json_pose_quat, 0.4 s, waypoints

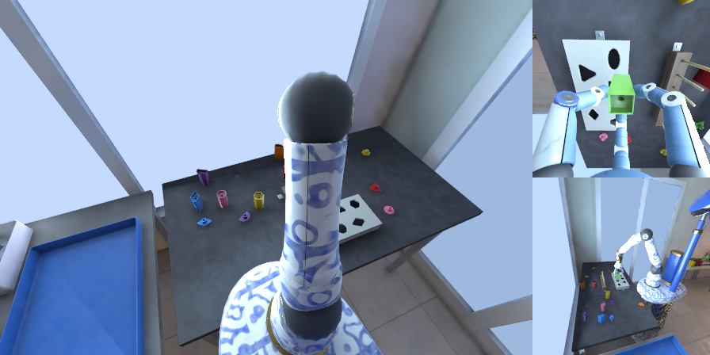R 346 -253 168, 1 1 -100, 82 -57 0, 33, tips 0 -26 146, 22 13 146, -19 11 144. Base. Camera 10 116 802, 59 -30 -75, -45 -89 0
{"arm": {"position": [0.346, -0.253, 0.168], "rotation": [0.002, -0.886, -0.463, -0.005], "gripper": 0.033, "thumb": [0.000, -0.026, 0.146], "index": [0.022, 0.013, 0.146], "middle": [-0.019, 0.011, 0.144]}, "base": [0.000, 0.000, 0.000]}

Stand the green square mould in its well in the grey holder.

{"arm": {"position": [0.322, -0.292, 0.132], "rotation": [0.003, -0.891, -0.455, -0.003], "gripper": 0.019, "thumb": [0.000, -0.015, 0.142], "index": [0.009, 0.002, 0.139], "middle": [-0.009, 0.004, 0.140]}}
